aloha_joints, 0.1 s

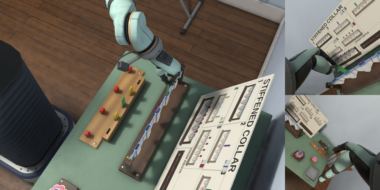R joints 156 93 -115 111 -105 90 -161, 468 -287 383, 0 0 -100, 100 0 0, 81, tips 13 -10 103, 18 89 104, 3 90 105. L joints 86 53 -57 79 78 -87 81, 690 212 188, 10 0 -99, -98 -16 -10, 0, tips 13 -32 104, 14 -43 105, 5 -38 53. Torso joints 204. Camera 819 -183 904, -22 40 -89, 88 48 0
[1.501, 0.918, -1.003, 1.378, 1.364, -1.522, 1.408, 0.00, 0.013, -0.032, 0.104, 0.014, -0.043, 0.105, 0.005, -0.038, 0.053, 2.728, 1.623, -2.003, 1.944, -1.833, 1.564, -2.813, 1.00, 0.013, -0.010, 0.103, 0.018, 0.089, 0.104, 0.003, 0.090, 0.105, 0.204]

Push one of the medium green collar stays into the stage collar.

[1.463, 0.913, -1.011, 1.388, 1.320, -1.486, 1.415, 0.00, 0.014, -0.040, 0.101, 0.016, -0.035, 0.102, 0.005, -0.038, 0.053, 2.727, 1.623, -2.003, 1.944, -1.833, 1.564, -2.813, 1.00, 0.013, -0.010, 0.103, 0.018, 0.089, 0.104, 0.003, 0.090, 0.105, 0.204]
